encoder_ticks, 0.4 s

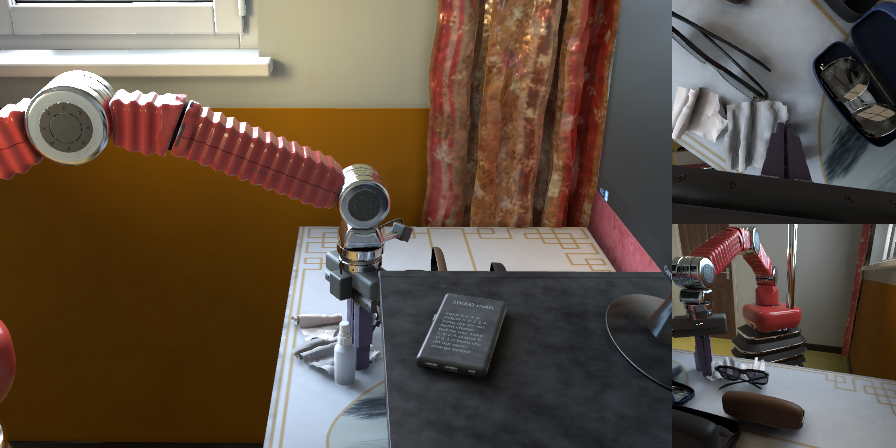R joints -49 63 51 0 66 -27, 512 573 763, -1 0 -100, 97 -24 -1, 2. Camera 1230 -202 1441, -65 65 -39, 71 70 -1
1487,2766,2626,2050,2803,1743,2

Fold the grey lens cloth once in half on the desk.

1478,2711,2627,2048,2857,1753,0
